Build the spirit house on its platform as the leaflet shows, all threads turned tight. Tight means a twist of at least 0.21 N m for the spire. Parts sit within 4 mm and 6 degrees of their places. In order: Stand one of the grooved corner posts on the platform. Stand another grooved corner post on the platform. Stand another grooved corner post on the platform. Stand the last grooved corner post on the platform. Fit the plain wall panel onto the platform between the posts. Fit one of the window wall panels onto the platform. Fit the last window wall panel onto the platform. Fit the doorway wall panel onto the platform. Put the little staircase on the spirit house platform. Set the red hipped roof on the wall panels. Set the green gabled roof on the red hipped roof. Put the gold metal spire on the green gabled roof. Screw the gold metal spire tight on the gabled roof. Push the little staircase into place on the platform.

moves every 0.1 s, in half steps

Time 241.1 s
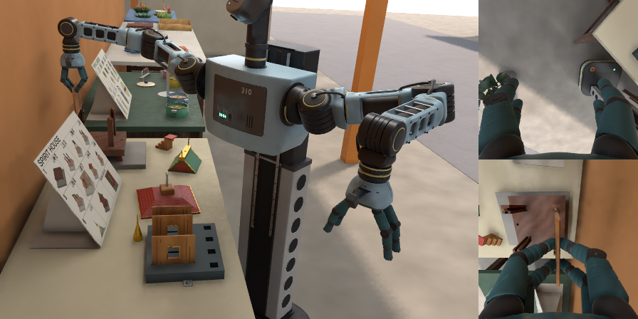C524 R356619666500600500402500482000t519492630i519507630m481507631r481492630e432574664 L572624443500600500425500566112t519566631i519434631m481434631r481566631e620570502

R502512500
R504512501500500502500
R504512501
R504508501
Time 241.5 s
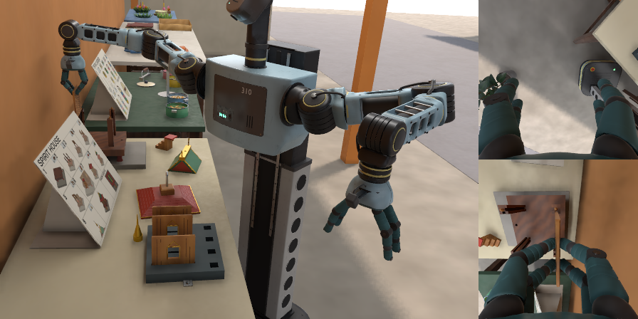C524 R357622666499600500402499482000t519492630i519507630m481507631r481492630e433574664 L572624443500600500425500566112t519566631i519434631m481434631r481566631e620570502

R504506501500500502500
hold
hold
hold
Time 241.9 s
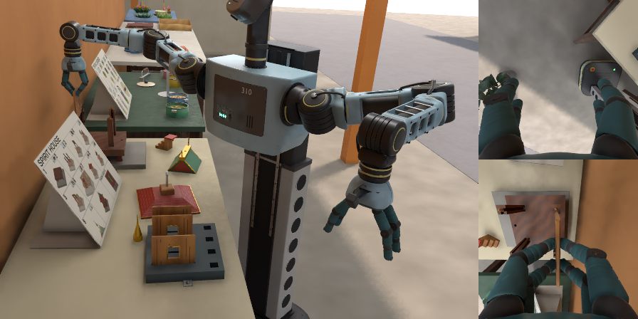C524 R357622666499600500402499482000t519492630i519507630m481507631r481492630e434574665 L572624443500600500425500566112t519566631i519434631m481434631r481566631e620570502

hold
hold
hold
R502498499
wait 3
R504512501498500501500
R506526501497500503500
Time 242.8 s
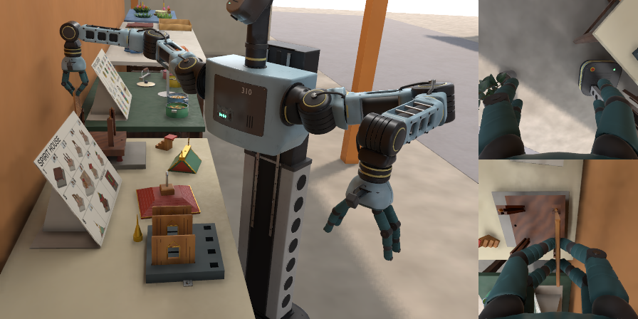C524 R357623666499600500402499482000t519492630i519507630m481507631r481492630e434574665 L572624443500600500425500566112t519566631i519434631m481434631r481566631e620570502

R506546501
R504558499499500504500
R504566501t499526484
R502570500
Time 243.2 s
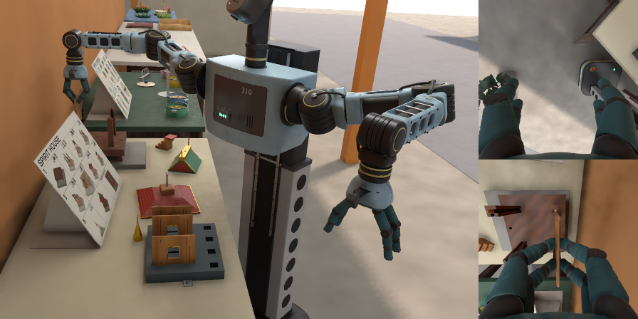C524 R357631666497600499402497482000t519492630i519507630m481507631r481492630e436575666 L572624443500600500425500566112t519566631i519434631m481434631r481566631e620570502

R502572500
R502570499
R502562500
R502552500
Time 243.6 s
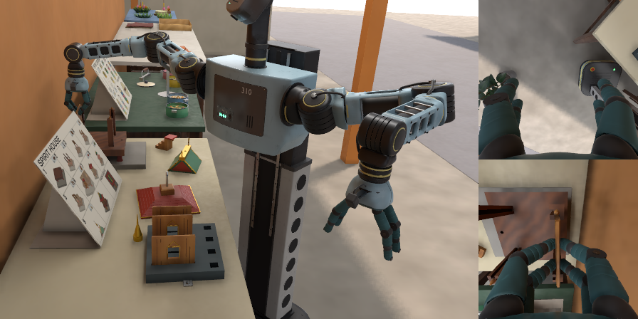C524 R357643666497600499402496482000t518492630i519507630m481507631r481492630e435577666 L572624443500600500425500566112t519566631i519434631m481434631r481566631e620570502

R502536500
R502524500t500520489i500466474m500466473r500534475
Rt500507497i500487493m500487493r500513494
Rt500499500i500501500m500501500r500499500
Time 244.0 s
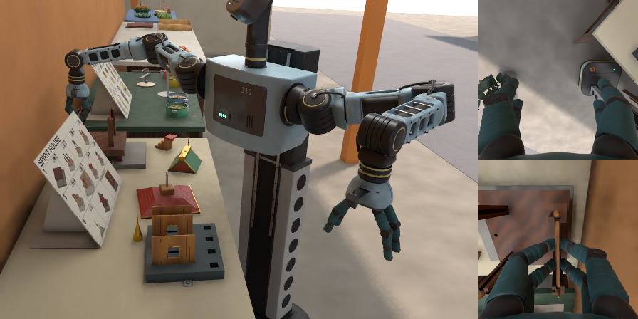C524 R357648666496600499402496482000t519491630i519507631m481507631r481492630e434578666 L572624443500600500425500566112t519566631i519434631m481434631r481566631e620570502

Rt500497500i500503500m500503500r500497500
Rt500495500i500504500m500504500r500495500
Rt500492500i500510499m500510499r500492500
Rt500493501i500509500m500509500
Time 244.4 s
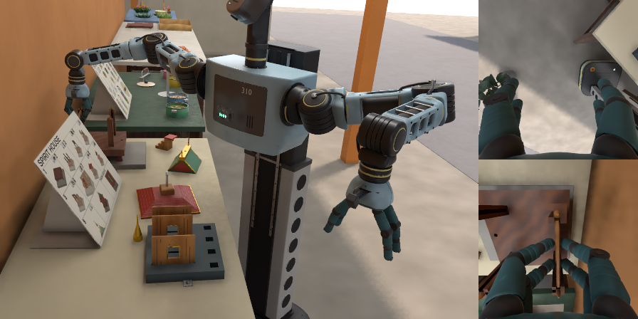C524 R357648666496600499402496482010t519486630i519512631m481512631r481487630e434578666 L572624443500600500425500566112t519566631i519434631m481434631r481566631e620570502

Rt500496501i500506500m500506500
R502496499
R502480499500500498500
R500460500
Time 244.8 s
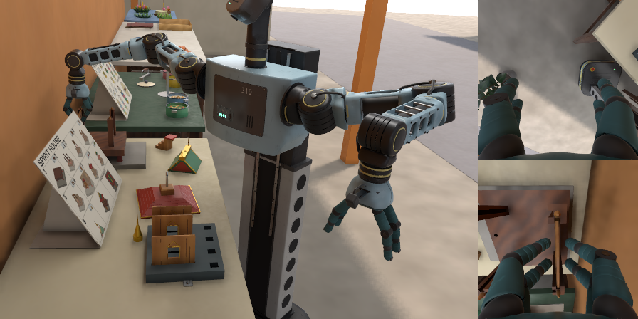C524 R358647666497600499402496482020t519482631i519518631m481518631r481482631e435578666 L572624443500600500425500566112t519566631i519434631m481434631r481566631e620570502

R500438500501500496500
R503420497501500496500
R518410484501496496500
R537406466501492496500
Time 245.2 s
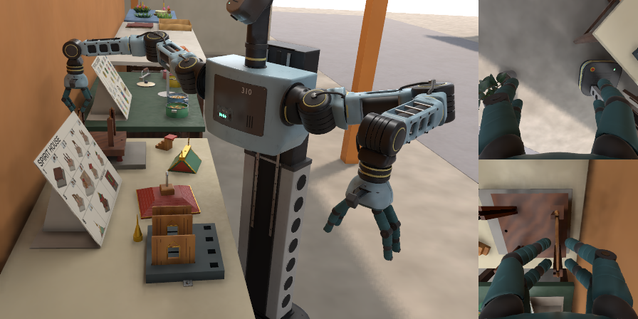C524 R358636665498600499402498482020t519482631i519518631m481518631r481482631e435576666 L572624443500600500425500566112t519566631i519434631m481434631r481566631e620570502

R564412437501484496500
R584422407500478498500
R598438382500472498500
R604452367500468498500
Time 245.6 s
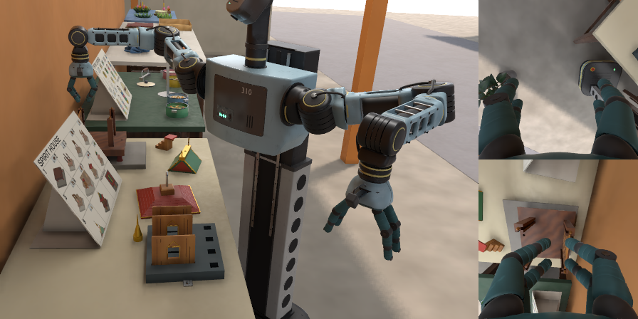C524 R369623653499600500404499472020t519482631i519518631m481518631r481482631e444571669 L572624443500600500425500566112t519566631i519434631m481434631r481566631e620570502

R603464356499464498500e538494513
R600474351499460498500e520504509
R597482346499458498500
R595488346499458498500
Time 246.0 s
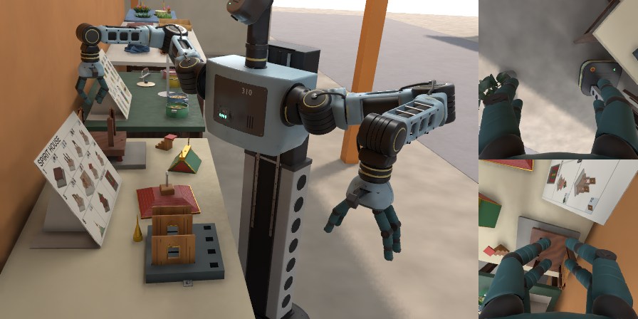C524 R384618630498600501412499453020t519482631i519518631m481518631r481482631e449570671 L572624443500600500425500566112t519566631i519434631m481434631r481566631e620570502

R593494345499456498500
R591498343497454495500
R589502343497452495500
R587504342497452497500
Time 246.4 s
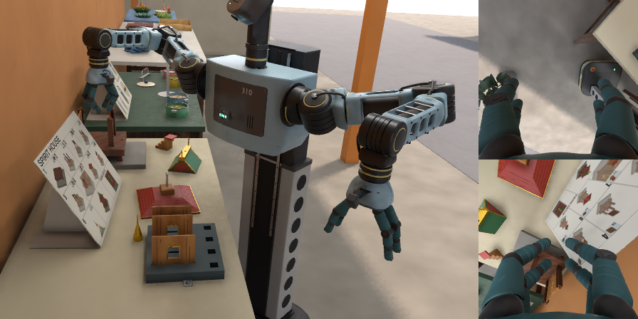C524 R398617605499600501426500433020t519482631i519518631m481518631r481482631e440572668 L572624443500600500425500566112t519566631i519434631m481434631r481566631e620570502

R587508342497452497500
R587510342499452498500
R587514342499452498500
R587516342496452499500e370606331
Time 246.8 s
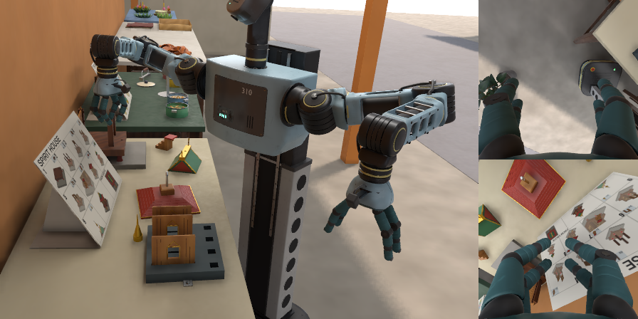C524 R412619580500600502446501416020t519482631i519518631m481518631r481482631e420582653 L572624443500600500425500566112t519566631i519434631m481434631r481566631e620570502

R589520343496452499500e395596312
R591520343496454499500e423562307
R597524346498454500500e447524312
R598528351498454500500e468490326
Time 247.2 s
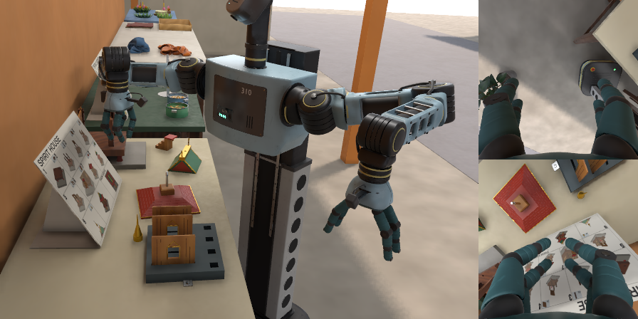C524 R426622555500600501468501405020t519482631i519518631m481518631r481482631e405594623 L572625442500600500425500566112t519566631i519434631m481434631r481566631e620570502

R600536358498456500500e486472336
R603544362498458500500e504478340
R607554372498460501500e522492341
R613564381496462499500
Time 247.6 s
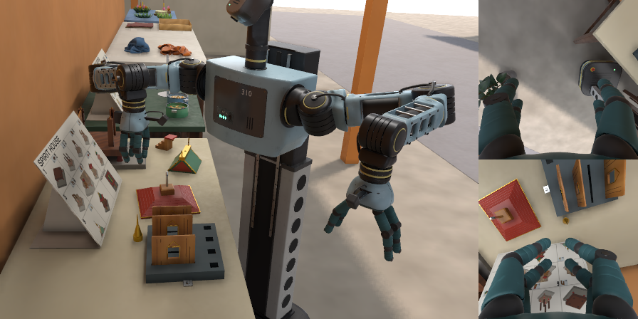C524 R442629533500600502491502400020t519482631i519518631m481518631r481482631e404591596 L572625442500600500425500566112t519566631i519434631m481434631r481566631e620570502

R619580401496464499500
R620594422496468499500
R605604449496472499500
R585606473496480499500
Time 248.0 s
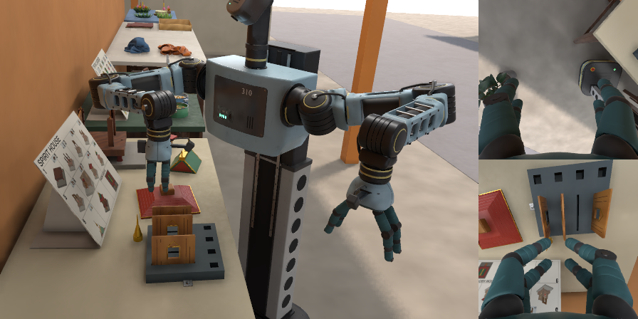C524 R460642518499600502510502400020t519482631i519518631m481518631r481482631e412596576 L572625442500600500425500566112t519566631i519434631m481434631r481566631e620570502

R558592491497486497500
R533574502
R513546505
R505524505
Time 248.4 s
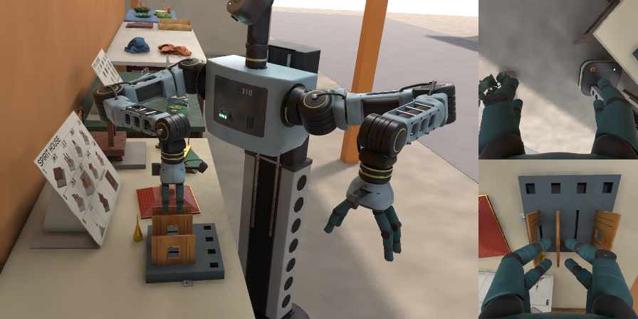C524 R467655517500600501516501401020t519482631i519518631m481518631r481482631e415603573 L572625442500600500425500566112t519566631i519434631m481434631r481566631e620570502

hold
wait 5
R499500504
hold
hold
